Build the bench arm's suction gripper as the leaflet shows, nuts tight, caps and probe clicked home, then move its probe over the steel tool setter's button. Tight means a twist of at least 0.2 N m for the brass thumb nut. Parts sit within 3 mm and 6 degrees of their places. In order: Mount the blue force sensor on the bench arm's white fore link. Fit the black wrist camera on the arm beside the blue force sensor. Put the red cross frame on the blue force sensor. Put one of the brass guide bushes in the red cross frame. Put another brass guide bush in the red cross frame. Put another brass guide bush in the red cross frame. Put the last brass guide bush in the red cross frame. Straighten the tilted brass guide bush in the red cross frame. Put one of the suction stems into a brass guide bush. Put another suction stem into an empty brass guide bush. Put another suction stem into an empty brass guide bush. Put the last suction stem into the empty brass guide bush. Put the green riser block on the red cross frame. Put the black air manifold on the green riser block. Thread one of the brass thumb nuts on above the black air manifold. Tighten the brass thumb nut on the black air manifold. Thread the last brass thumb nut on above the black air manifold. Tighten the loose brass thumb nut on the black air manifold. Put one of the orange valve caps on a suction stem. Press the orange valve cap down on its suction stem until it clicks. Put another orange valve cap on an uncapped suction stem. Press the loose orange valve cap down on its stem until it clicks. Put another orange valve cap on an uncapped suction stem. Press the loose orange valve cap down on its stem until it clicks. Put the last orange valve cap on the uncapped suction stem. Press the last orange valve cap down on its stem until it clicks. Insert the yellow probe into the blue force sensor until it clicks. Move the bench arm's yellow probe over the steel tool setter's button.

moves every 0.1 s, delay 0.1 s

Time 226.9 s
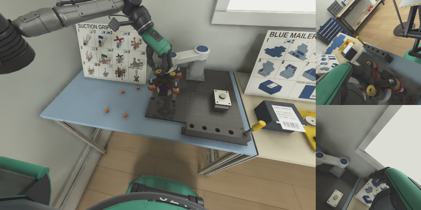C553 R572496321500600500519500598096t515488623i521606624m504606625r487607622l472604602e610510258 L499572348500600501406499533027t516475624i525433625m506434625r490457556l478458551e413522303 E511545

L500499499500447499500e471476479
L500499499500452498500
L500498499500455498500i500499500m500499500r500500501l500500501e492469485
L500500499499457499500m500498500r500501502
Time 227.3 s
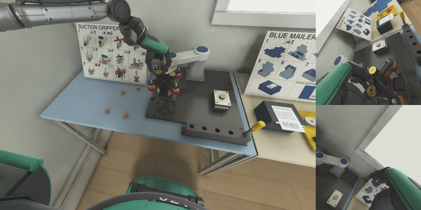C553 R572496322500600500519500598096t515488623i521606624m504606625r487607622l472604602e610510259 L499572349500600501408501462027t516475624i525433625m506434625r490457556l478458551e405512296 E511545

L500499500499458500500t500499500r500502504l501502503e506480496
L500500500500457500500r500501503l501503504
L500500500500454500500t499499500i499500500m501499500r500501506l501502505
L500499500500450500500
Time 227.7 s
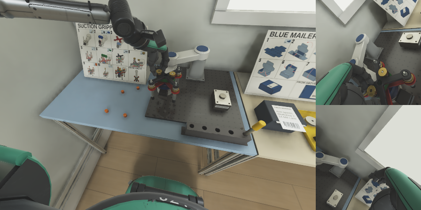C553 R572496321500600500519500598096t515488623i521606624m504606625r487607622l472604602e610510258 L499571348500600500440501420028t516475624i525432625m506432625r490459559l479460554e407505294 E511545

L501499500500446501500r500501504l500500503
L501500500500443501500r500500502e550484514
L501500501500442501500r500500502l500500502
L501499501500442501500r500500502e556495512
